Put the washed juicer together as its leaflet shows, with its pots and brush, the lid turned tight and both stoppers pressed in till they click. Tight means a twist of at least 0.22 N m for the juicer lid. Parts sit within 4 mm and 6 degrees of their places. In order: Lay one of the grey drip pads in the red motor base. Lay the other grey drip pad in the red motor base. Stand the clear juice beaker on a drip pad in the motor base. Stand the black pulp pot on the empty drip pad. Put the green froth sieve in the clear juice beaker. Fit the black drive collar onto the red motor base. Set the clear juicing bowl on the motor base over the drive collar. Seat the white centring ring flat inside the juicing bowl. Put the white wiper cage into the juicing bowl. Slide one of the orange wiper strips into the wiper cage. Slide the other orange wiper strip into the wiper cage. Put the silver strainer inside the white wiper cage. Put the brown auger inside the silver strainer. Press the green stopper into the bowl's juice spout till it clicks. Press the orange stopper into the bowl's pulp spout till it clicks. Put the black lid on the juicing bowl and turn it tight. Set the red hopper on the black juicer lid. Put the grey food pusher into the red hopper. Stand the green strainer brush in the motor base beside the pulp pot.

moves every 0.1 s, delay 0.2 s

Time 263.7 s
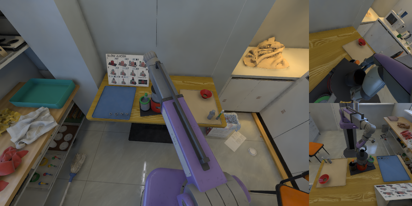C552 R511658422481598497597519517058t515510622i523584623m506583623r491530573l482531564e502605391 E505552

Rt500501500r500501504l500501506
R501498499500499500500l500501505
R501497500500491500500
R501495500500481500500
R501494500500475500500
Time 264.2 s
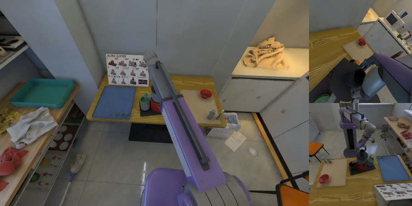C552 R511657422481598496596519521056t515512622i523583623m506583623r492532578l482532570e503605391 E505552

R501494500500474500500
R501494501500474500500
R501493501501473500500
R501492501501473501500
R501492500501474501500
